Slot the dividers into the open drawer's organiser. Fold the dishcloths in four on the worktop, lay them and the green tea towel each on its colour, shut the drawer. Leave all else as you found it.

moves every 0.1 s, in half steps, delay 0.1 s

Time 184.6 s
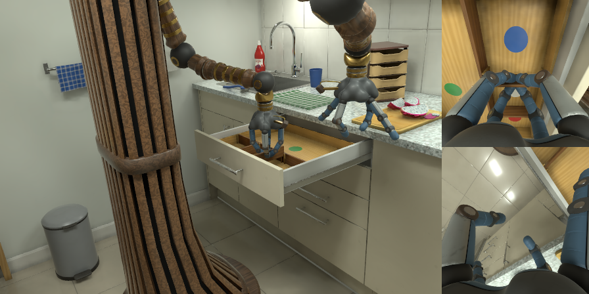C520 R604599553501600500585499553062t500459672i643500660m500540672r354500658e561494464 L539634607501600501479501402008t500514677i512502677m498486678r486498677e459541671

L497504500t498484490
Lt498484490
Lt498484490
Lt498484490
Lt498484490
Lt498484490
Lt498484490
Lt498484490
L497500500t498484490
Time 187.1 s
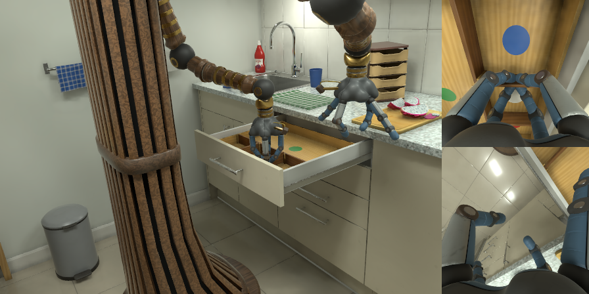C520 R604599553501600500585499553062t500459672i643500660m500540672r354500658e561494464 L538641607502600501479501402008t500514677i513502677m498486678r486498677e459542669

L497504500t498484490
L497506500t498484490
L497506500t498484490
L497504500t498484490
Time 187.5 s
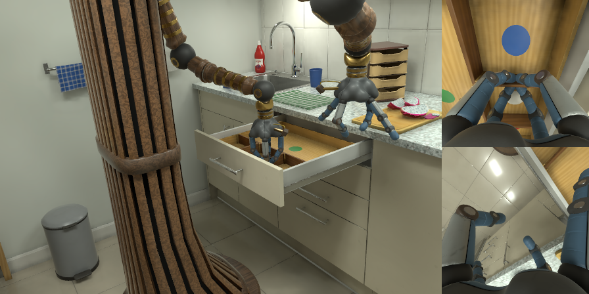C520 R604599553501600500585499553062t500459672i643500660m500540672r354500658e561494464 L538642607501600500479501402008t500514677i512502677m498486678r486498677e459542669

L497506500t498484490
L497498500t498484490
Lt498484490
Lt498484490
Lt498484490
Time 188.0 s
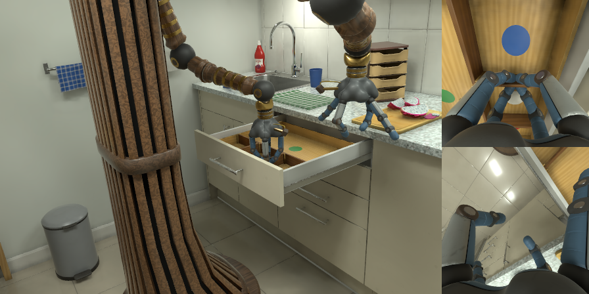C520 R604599553501600500585499553062t500459672i643500660m500540672r354500658e561494464 L538642607501600501479501402008t500514677i512502677m498486678r486498677e459542669

Lt498484490
Lt497484490
Lt498487492i484492490m508518489r515508491
Lt499495497i494496497m504507496r506504497
Lt500501500i501500500m500499500r499500500
Lt500501500
Lt500502500i502499500m501499500r499501500
Lt500502500i502499500m501498500r498501500
Lt500505500i507499500m502494500r495502500
Lt500512501i514498501m502487500r488502501
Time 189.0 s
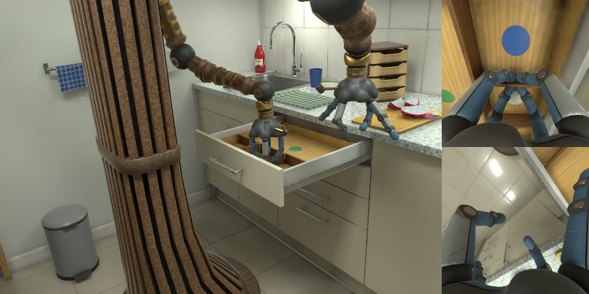C520 R604599553501600500585499553062t500459672i643500660m500540672r354500658e561494464 L538642607502600500479501402014t500517677i515503678m497484678r483497678e459542669

Lt500510501i512498501m502489500r489502501
Lt500505501i507498501m501493501r494501501
Lm501498501
hold
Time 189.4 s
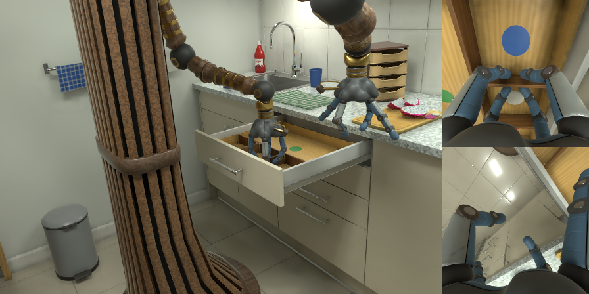C520 R604599553501600500585499553062t500459672i643500660m500540672r354500658e561494464 L538642607502600500479501402036t500528678i527501678m500472678r472500679e459542669

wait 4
L498500503
hold
hold
hold
L497484500
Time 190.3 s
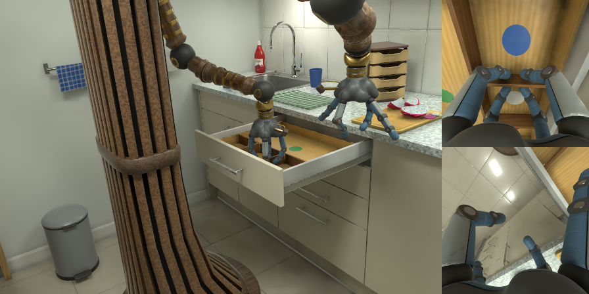C520 R604599553501600500585499553062t500459672i643500660m500540672r354500658e561494464 L538642607502600500479501402036t500528679i527500678m500472679r472500679e459542669

L497470500
L496458502
L497450500
L499446502
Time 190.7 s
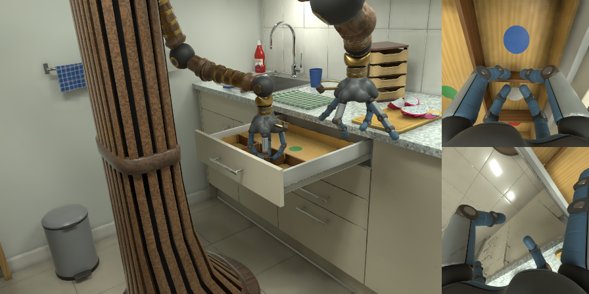C520 R604599553501600500585499553062t500459672i643500660m500540672r354500658e561494464 L538637607502600500479501402036t500528679i527500678m500472679r472500679e458541671

L499448502e507494515
L496456502e508494513
L497466500
L497480500
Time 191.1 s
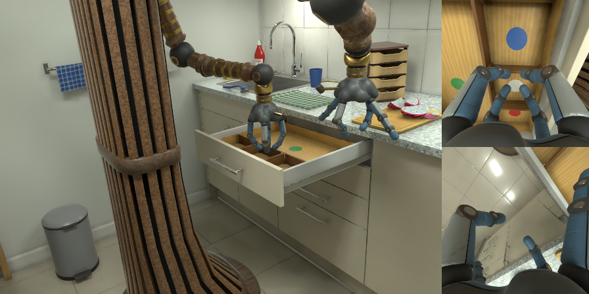C520 R604599553501600500585499553062t500459672i643500660m500540672r354500658e561494464 L538626607502600500479501402036t500528679i527500678m500472679r472500679e458540674

hold
hold
hold
R497496500e493510502 L496496502
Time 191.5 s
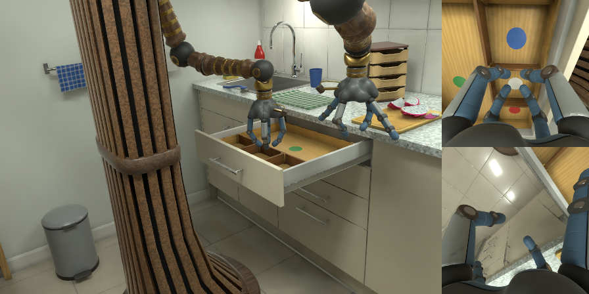C520 R604599553501600500585499553062t500459672i643500660m500540672r354500658e561494464 L538623607502600500479501402036t500528679i527500678m500472679r472500679e458540674

R498496499e484518501 L498492503
R499494494500502497500e481520499 L498484506
R500492490498502496500e480518497 L496476509500498500500
R500490490498504496500e480518497 L495466511
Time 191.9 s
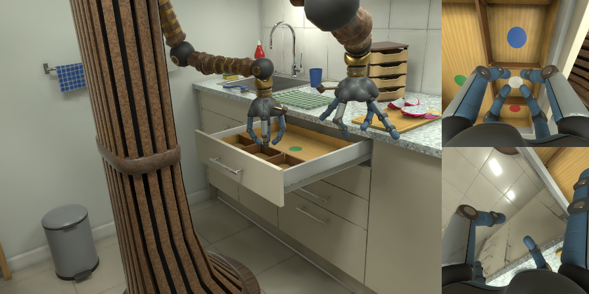C520 R605598552502600500585499552062t500459672i643500660m500540672r354500658e558496464 L538621608502600500480501402036t500528679i527500678m500472679r472500679e458540675

R501488488498504496500e478516496 L495458514500498500500
R503484482498504493500e476514492 L494450518500496500500
R504482481498506493500e473516493 L492444524
R504482478496506492500e465524494 L490440527500496503500
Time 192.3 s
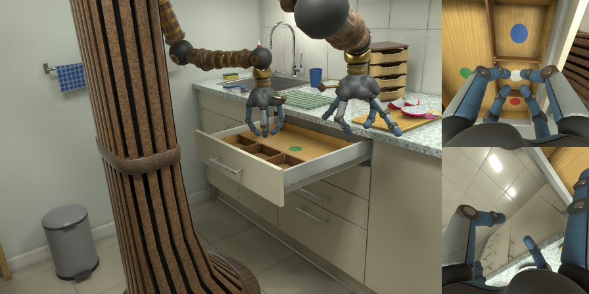C520 R606595548506600498587496549062t500459672i643500660m500540672r354500658e551501462 L537610612502600500482501402036t500528679i527500678m500472679r472500679e457538680

R503480475496506492500e456530495 L489440532500494503500
R504478471495508489500e451532496 L486448537500494503500
R504476468495510489500e448532497 L481458543502494504500
R503474465495510489500e448532499 L477466552504494505500
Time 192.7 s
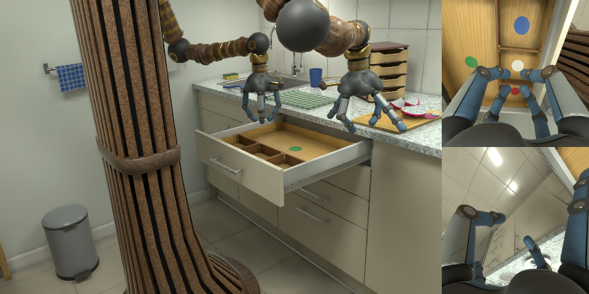C520 R608591542512599495589492545062t500459672i643500660m500540672r354500658e543506461 L535599619500600500486500401036t500528679i527500678m500472679r472500679e455537684

R503474465494508488500e448530499 L473470560504494505500
R503476462494510488500e462514494 L469474569505496504500
R502476464494510488500 L464476576506496505500
R501476461494510488500 L462476582505494506500
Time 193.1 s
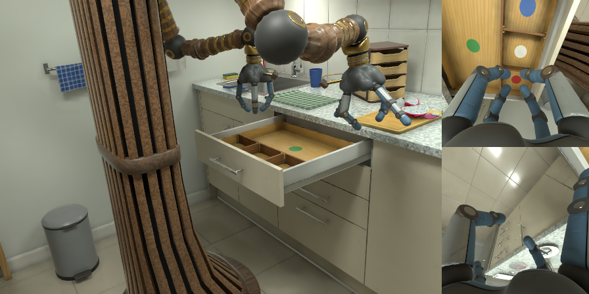C520 R609586534519598491591486539062t500459672i643500660m500540672r354500658e531511459 L530593633498600504490503401036t500528679i527500678m500472679r472500679e450534692

R498476462494510488500 L459478584505494506500e465474548
R498476462495510489500 L455480588505494506500e459470552
R498476462495508489500 L454482593505494506500e453468550
R498478462494508488500e462508494 L453484595505494506500e450466548
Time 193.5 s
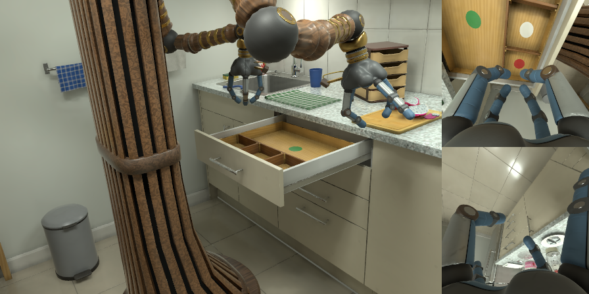C520 R610581525527595486592479532062t500459672i643500660m500540672r354500658e526509455 L521588652494600507494507400036t500528679i527500678m500472679r472500679e441528704

R498480462494510488500e451524506 L452484596505494506500e447464545
R497480460494512491500e462518504 L449484597505494506500e445462541
R496480462493512492500e478502496 L449486597505494506500e442460539
R497482460493512492500e488496493 L449488594505494506500e442460535
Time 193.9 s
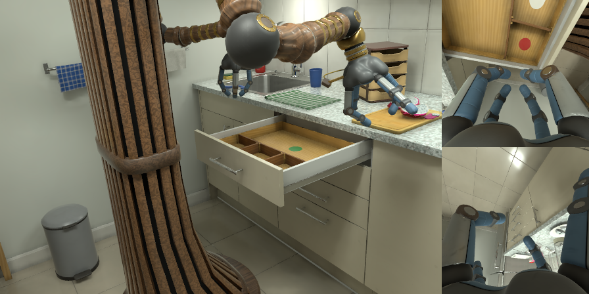C520 R610576515533592479593473526062t500459672i643500660m500540672r354500658e515511454 L509585676489599511498510401036t500528679i527500678m500472679r472500679e424517716

R495482459494514495500e489496492 L449488594506494505500e445460531
R494482458494514495500 L451488591505494506500e445462527
R494480458492512494500 L451490588505494506500e449462522
R492480457492512494500 L451490583506494505500e453462520
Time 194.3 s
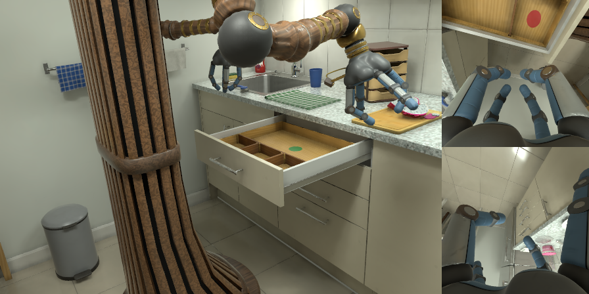C520 R609573507534590472594470519062t500459672i643500660m500540672r354500658e513510452 L500582694485598513502514401036t500528679i527500678m500472679r472500679e414511721

R490482456494514495500 L453490577505494504500e455464517
R489482455494514495500 L457490572504494505500e462468514
R489482455494512495500 L458490568505494506500e469470512
R489484455492512494500 L459490559506490509500e483466517
